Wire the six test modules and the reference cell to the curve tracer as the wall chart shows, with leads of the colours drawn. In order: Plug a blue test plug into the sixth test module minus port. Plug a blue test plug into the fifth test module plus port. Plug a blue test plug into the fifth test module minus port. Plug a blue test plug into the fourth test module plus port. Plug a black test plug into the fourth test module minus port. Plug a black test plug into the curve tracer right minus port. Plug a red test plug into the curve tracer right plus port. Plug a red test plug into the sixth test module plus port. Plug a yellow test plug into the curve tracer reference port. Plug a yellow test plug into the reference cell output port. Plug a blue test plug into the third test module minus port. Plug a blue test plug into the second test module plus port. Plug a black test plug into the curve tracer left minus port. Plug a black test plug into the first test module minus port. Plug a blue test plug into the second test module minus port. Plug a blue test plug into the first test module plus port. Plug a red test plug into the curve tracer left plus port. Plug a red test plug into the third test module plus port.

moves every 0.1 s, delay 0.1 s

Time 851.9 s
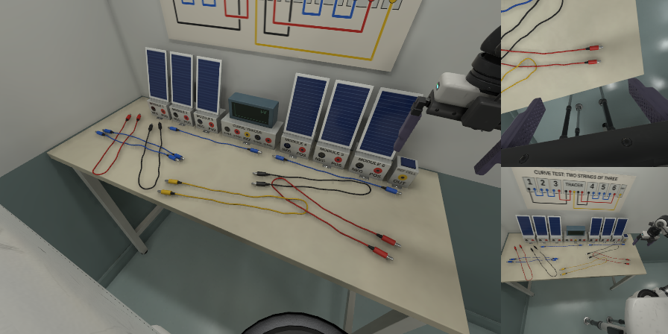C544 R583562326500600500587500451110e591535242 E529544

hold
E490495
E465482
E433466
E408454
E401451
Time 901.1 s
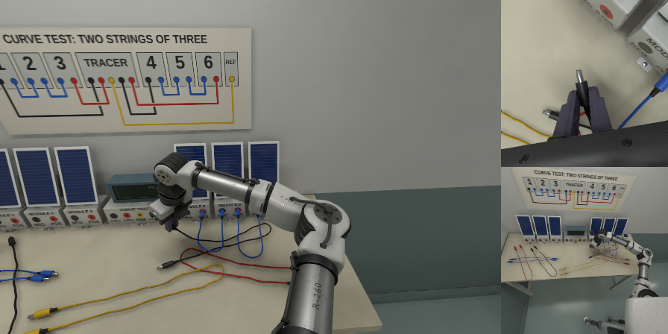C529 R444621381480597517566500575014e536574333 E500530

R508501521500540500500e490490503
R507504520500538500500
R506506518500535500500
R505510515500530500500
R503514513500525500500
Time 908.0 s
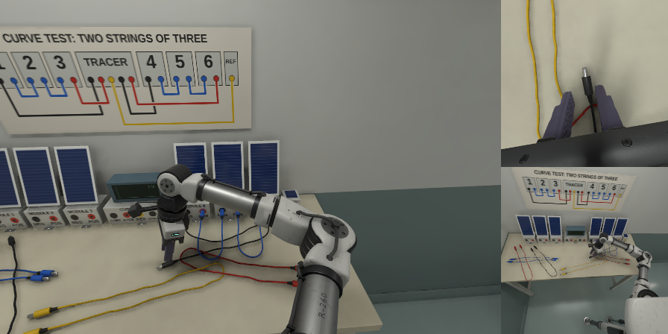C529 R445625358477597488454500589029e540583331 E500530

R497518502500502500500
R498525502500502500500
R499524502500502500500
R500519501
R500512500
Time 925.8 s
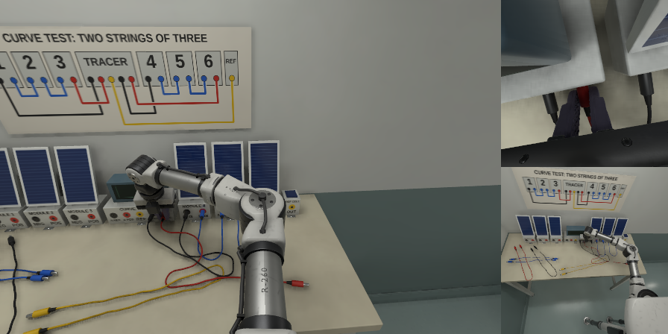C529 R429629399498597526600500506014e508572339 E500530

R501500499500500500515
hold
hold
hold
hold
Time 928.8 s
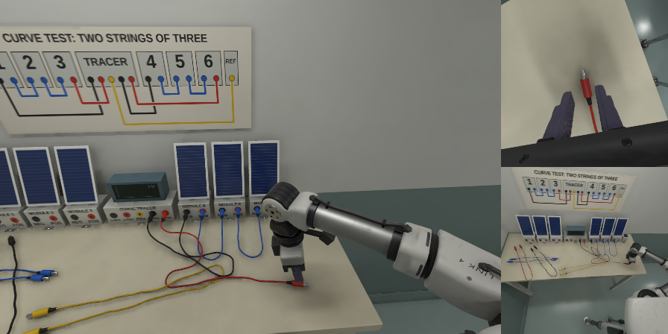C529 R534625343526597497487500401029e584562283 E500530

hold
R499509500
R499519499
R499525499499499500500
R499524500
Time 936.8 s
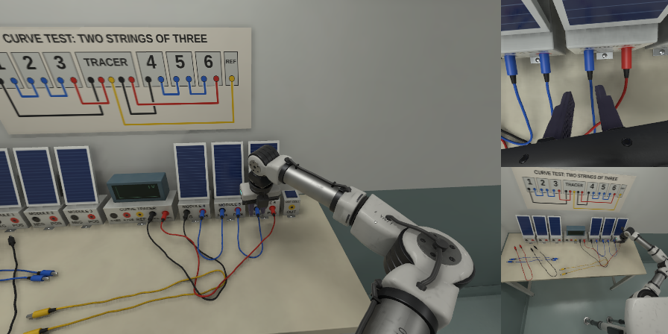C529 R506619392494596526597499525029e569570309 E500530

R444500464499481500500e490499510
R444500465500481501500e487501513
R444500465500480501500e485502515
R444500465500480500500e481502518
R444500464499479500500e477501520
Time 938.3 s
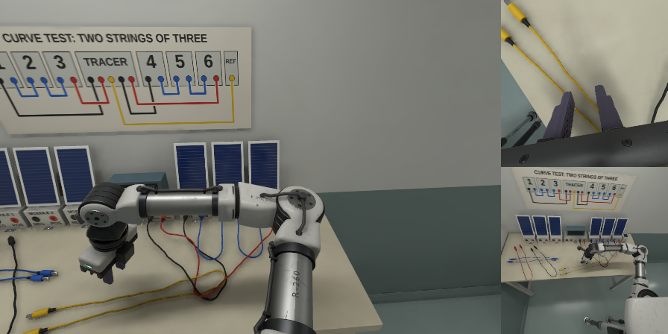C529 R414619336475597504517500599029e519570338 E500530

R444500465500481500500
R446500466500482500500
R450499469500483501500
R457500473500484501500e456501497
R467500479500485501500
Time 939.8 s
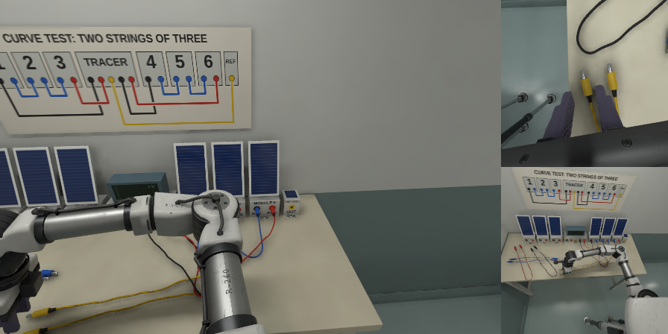C529 R382625316475597492471500596029e485575338 E500530

R501536502500498500500
R501527501
R500515500
R500507499
hold
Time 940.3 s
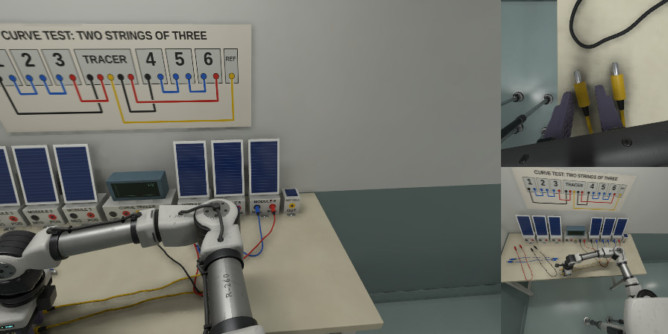C529 R382636316475597492469500595029e485579338 E500530

hold
R500500500500499500471
hold
R500500500500500500500
hold
hold
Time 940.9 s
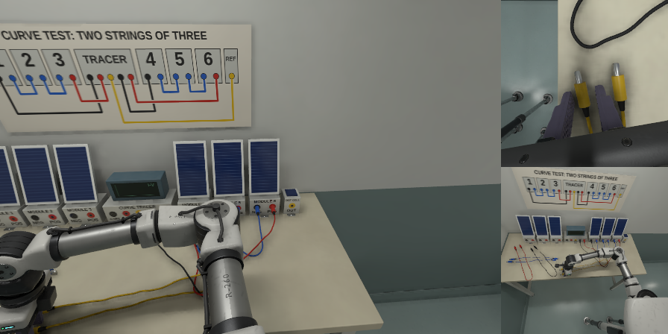C529 R382636316475597492469500595023e485579338 E500530

hold
hold
hold
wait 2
R501487503500503500500
R502472507500507500500
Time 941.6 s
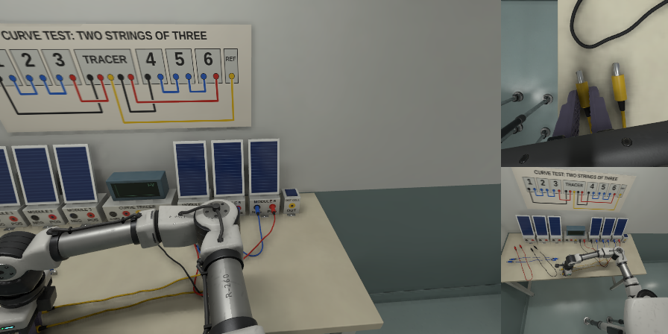C529 R383634316475597492470500595014e485578338 E500530

R505461515500516500500
R509460525500525500500e512473500
R513470540500532500500e517474500
R517484551500536500500e518482500
R519495558500538499500e519491501
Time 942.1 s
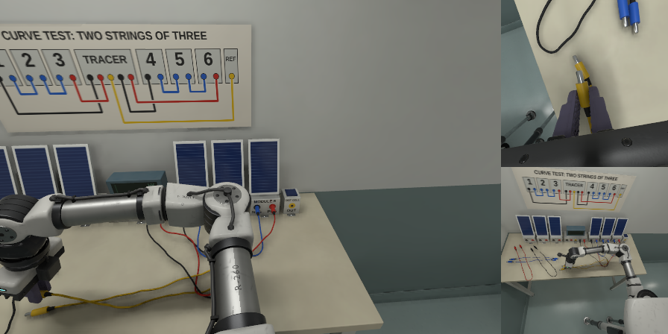C529 R388618333474597504516500599014e492567339 E500530

R519499558500540500500e514492500
R518500558500540500500e510493500
R519500558500541500500e506493499
R519500559500540500500e500493499
R519500558501539500500
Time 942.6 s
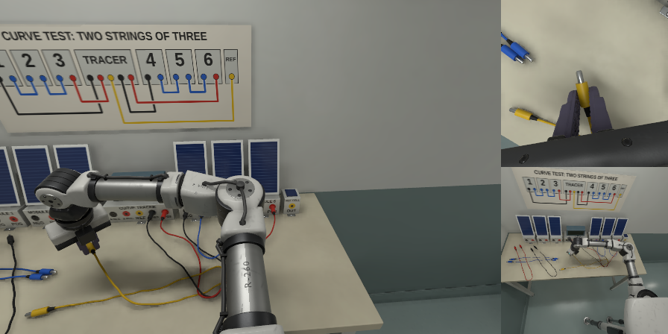C529 R398618363483597519577501563014e497564338 E500530

R518500558501537499500
R517502556500535500500
R514511548500530500500e487504499
R511519538501524500500
R505521523501514500500
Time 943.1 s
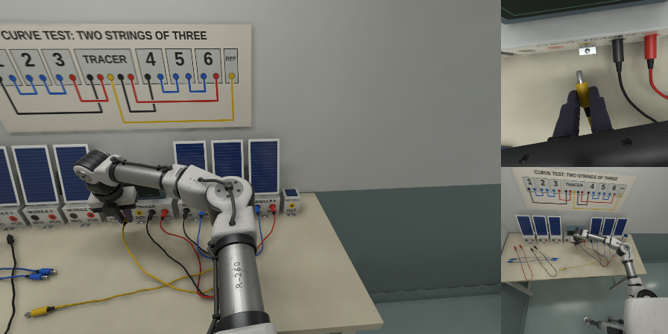C529 R407622389497597525599500510014e491566338 E500530

R501520511
R499513503
hold
hold
hold
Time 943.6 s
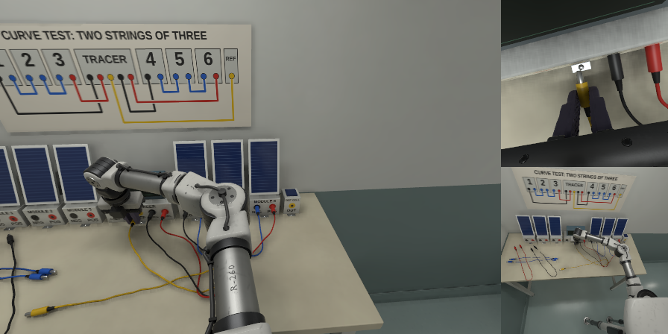C529 R407627392498597526600500506014e490569338 E500530

hold
R500501502
R500501504
R500501505
R499501505
R499500505
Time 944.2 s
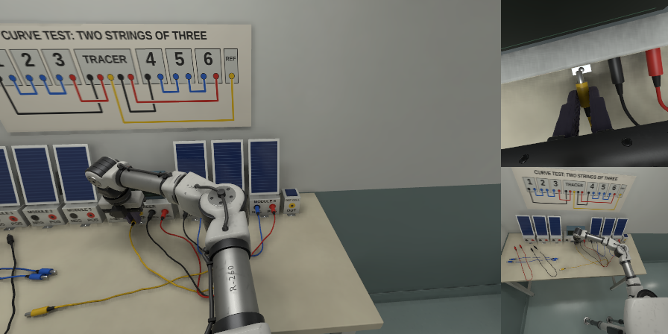C529 R407628393498597526600500506014e489570338 E500530

R499500505
R500500505
R500500506
R500500507
R499500508
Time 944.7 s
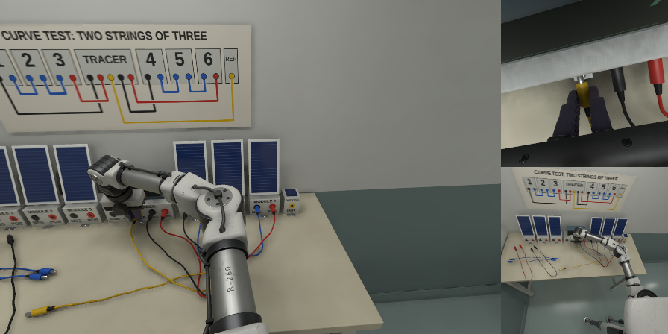C529 R407628396498597525600500506014e487570338 E500530

R499500508
R499500509
R499500511
R499500511
hold
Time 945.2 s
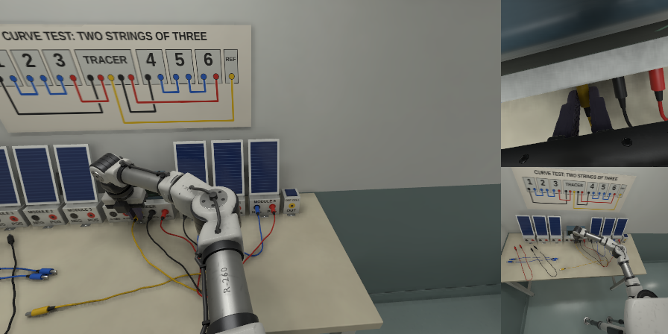C529 R407628398499597524600500506014e485571338 E500530

R500500506
R500500504
R500500501
R500500499e504494500
Re502495500
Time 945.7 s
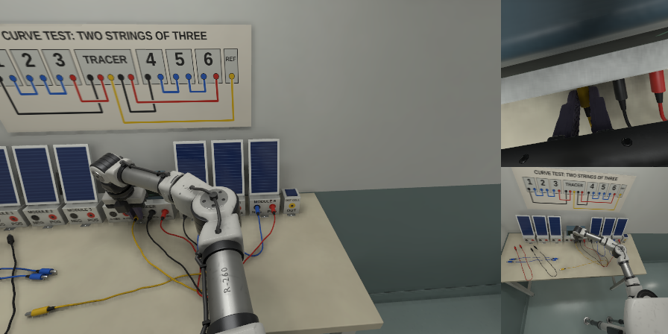C529 R407628398498597525600500506014e486570338 E500530

R500500499
hold
hold
R500500499500500500515
hold
hold
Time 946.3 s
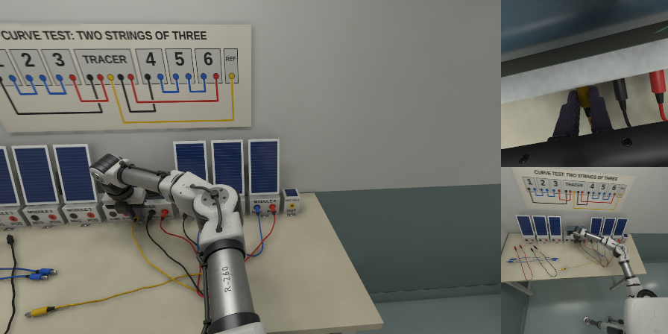C529 R407628398498596526600500506015e486570338 E500530

hold
hold
hold
R500495499
R499484495
R497476486500495500500
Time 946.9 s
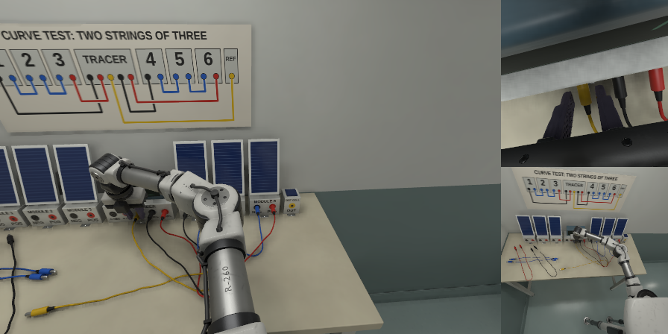C529 R407625397498597526600500506029e487568338 E500530

R491477470500484500500
R485483457500475500500e515488500
R480492448500469499500e512492500
R478497444500466499500e507499501
R478500442499464500500e505502501
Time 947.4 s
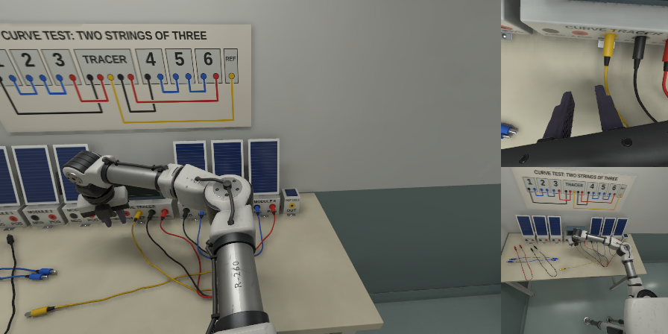C529 R398618375488596523588499548029e493564338 E500530

R478501443499463500500e502502500
R478501443500462500500
R477500442500462500500
R478501443499462500500e488507500
R479503446499463500500e484506499
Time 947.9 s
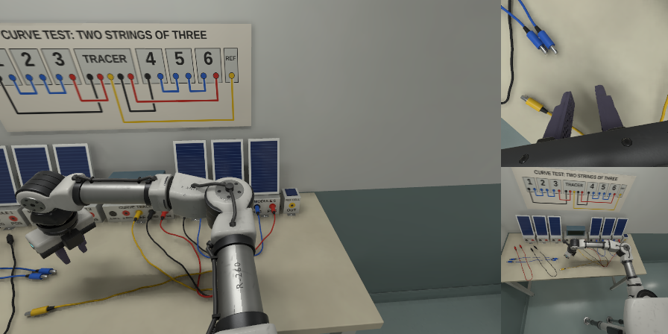C529 R387617345476597510538500592029e490566338 E500530

R481507452500464500500e484510499
R484512460500467500500e484514499
R489514472499470500500e487514499
R493512482499476500500
R497507492500487501500
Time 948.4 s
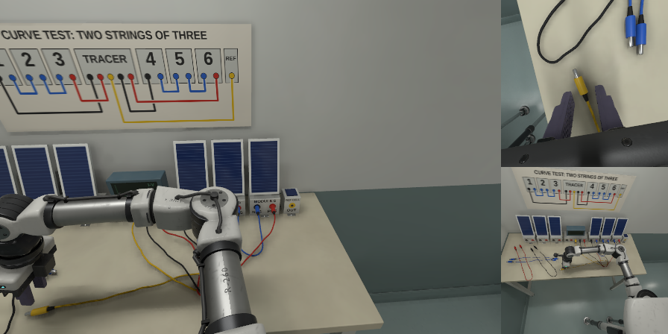C529 R379622327475597495482500598029e483572338 E500530

hold
R501500501500500500500
R500500501
hold
R500504500500499500500
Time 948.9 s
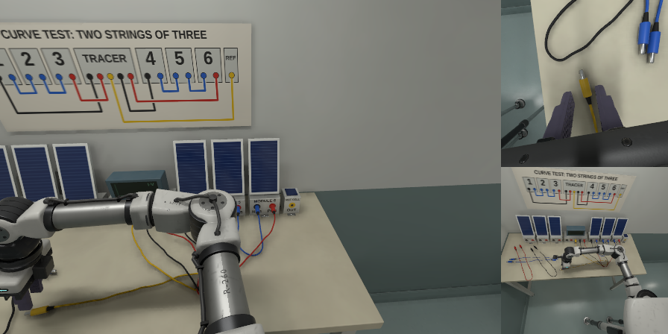C529 R379623327475597495479500598029e483572338 E500530

R501512501500498500500
R501520501500497500500
R500525501500497500500
R500523500e500511501
R500517500500499500500e500507501
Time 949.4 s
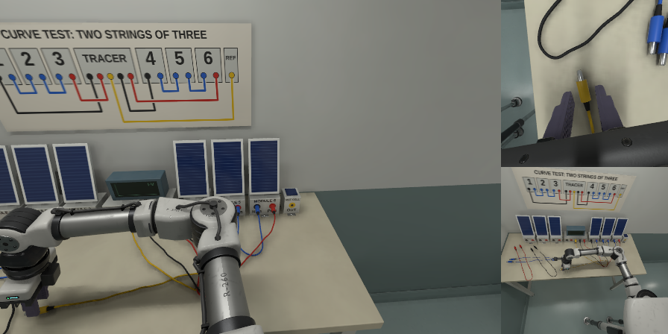C529 R379633327475597493475500597029e484579338 E500530

R500510500e501503501
Re500503500
hold
hold
R500500500500500500471
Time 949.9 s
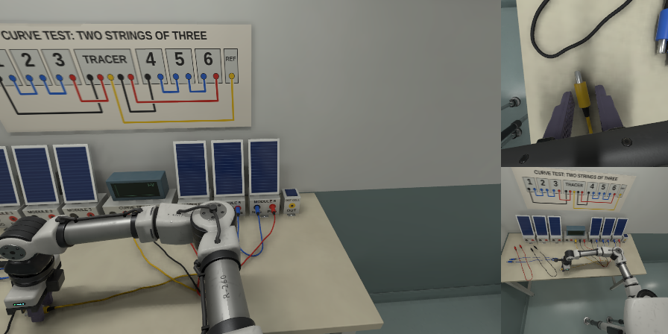C529 R379636327475597493474500597029e484580338 E500530

hold
hold
hold
hold
hold
hold
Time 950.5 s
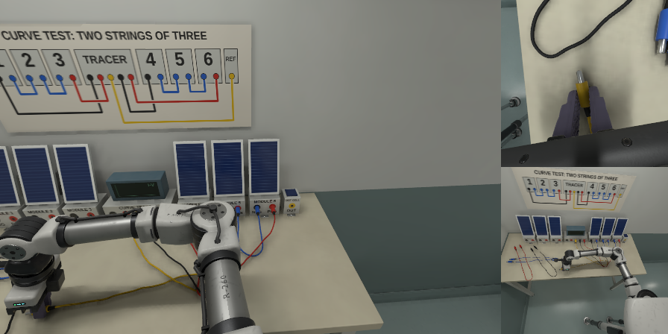C529 R379636327475597493474500597014e484580338 E500530

hold
R503486501500502500500
R507471503500504500500
R518459509500508500500e518475502
R531457514500512500500
R547470521500515500500
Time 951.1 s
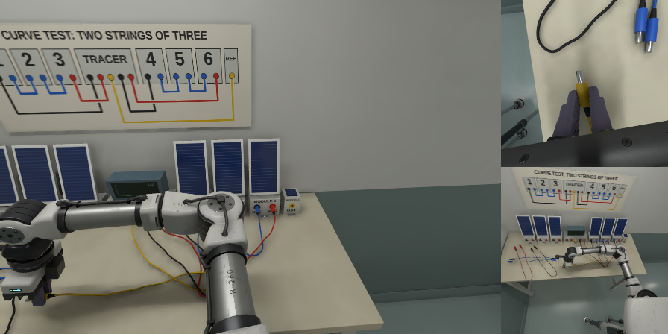C529 R386621330474597497485500599014e491571339 E500530

R558487525499516499500e558493502
R563498528499517499500e563496498
R564500529500518499500e564496493
R564501528500519500500e562500489
R563500528500520500500e560499485
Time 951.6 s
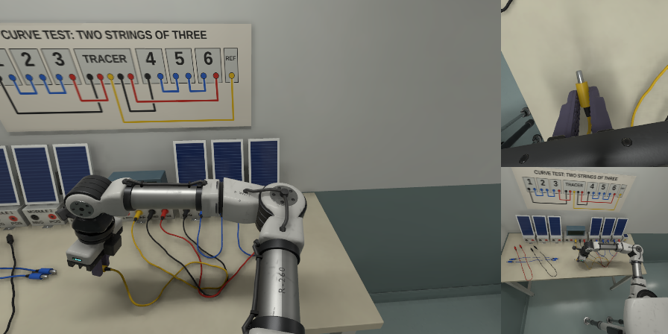C529 R418617344474596505517500599014e523569337 E500530

R563500529500520499500e555499482
R564501529500521499500e553499478
R564500529500521499500e549500476
R563500528500521500500e545500474
R563500529500521500500e541501473
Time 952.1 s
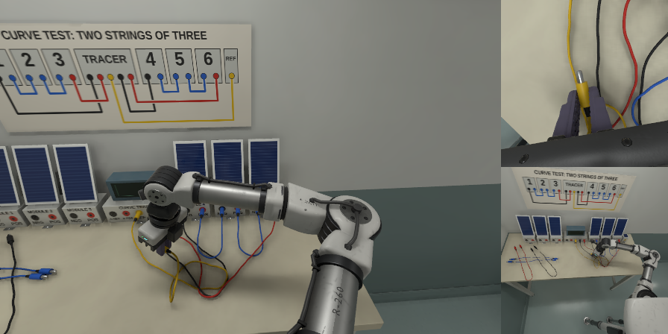C529 R451617359478596514552500585014e550569325 E500530

R563501529500521500500e538501472
R564500529499521499500e534499472
R564500528500521499500e529499473
R563500528500521500500e526501474
R563500529500521500500e522500476
